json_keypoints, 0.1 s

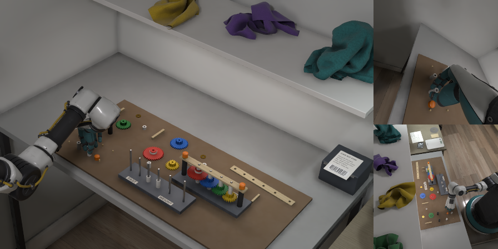R 590 -63 38, 0 0 -100, 41 91 0, 6, tips 15 36 124, 21 56 126, 4 58 125, -13 52 122, -28 54 109. Base. Camera -512 -1112 1263, 68 43 -60, 56 -82 5
{"arm": {"points": [589.8, -62.3, 158.1, 584.5, -74.3, 38.2, 595.1, -50.9, 38.1], "thumb": [15.2, 36.0, 124.5], "index": [20.9, 55.6, 125.7], "middle": [3.6, 57.8, 125.1], "ring": [-12.6, 51.9, 122.0], "little": [-28.1, 53.8, 109.4]}, "base": [0.0, 0.0, 0.000]}

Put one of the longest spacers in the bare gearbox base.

{"arm": {"points": [589.7, -62.2, 158.1, 585.6, -71.7, 38.2, 593.8, -53.5, 38.1], "thumb": [15.4, 39.5, 123.5], "index": [20.6, 53.7, 125.0], "middle": [3.7, 56.3, 124.5], "ring": [-12.5, 51.1, 121.8], "little": [-27.9, 53.1, 109.4]}, "base": [0.0, -0.1, 0.000]}
